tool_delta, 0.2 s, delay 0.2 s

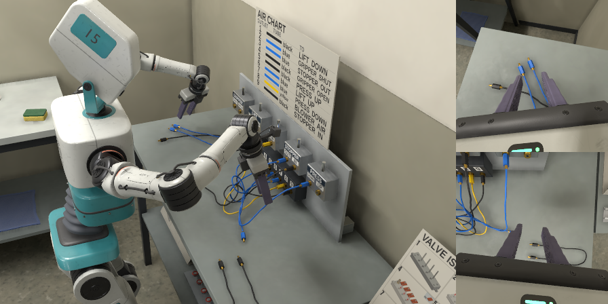R 119 930 1269, 27 96 7, 26 0 -97, 45. L -187 1064 2060, -34 87 35, 72 0 70, 45. Base. Camera 2010, 0 52 85, 100 -1 0

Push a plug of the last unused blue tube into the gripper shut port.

R500500500 L536501549512501477500
